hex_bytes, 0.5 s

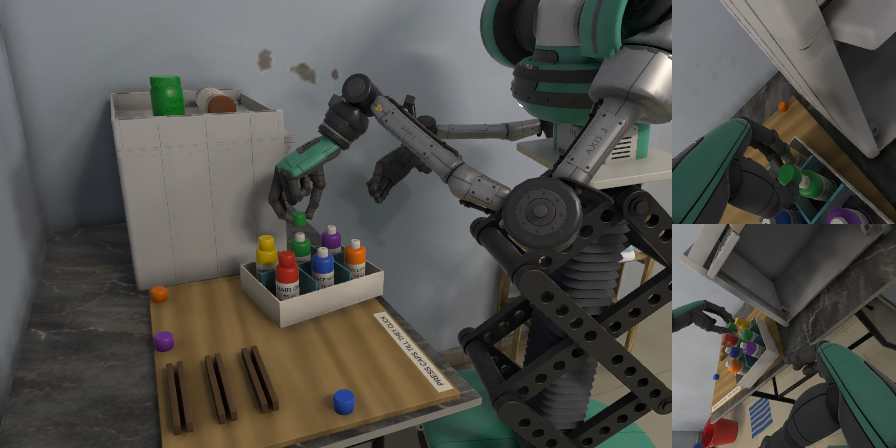R 140 312 1055, 12 20 -97, -93 37 -4, 96, tips 15 -12 123, 21 106 124, 4 106 125, -13 107 122, -28 104 102. L -61 303 820, 0 100 0, 97 0 24, 19, tips 15 -30 124, 23 -64 125, 6 -64 125, -10 -43 56, -22 -41 51. Base. Camera 1146, 0 37 93, 100 -1 0

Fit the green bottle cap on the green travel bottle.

8008008008008008000008008008008008008008008008008008008008008008007FA81491D80A817800F5B7F1823801800800800800800800800800800800800800800800800
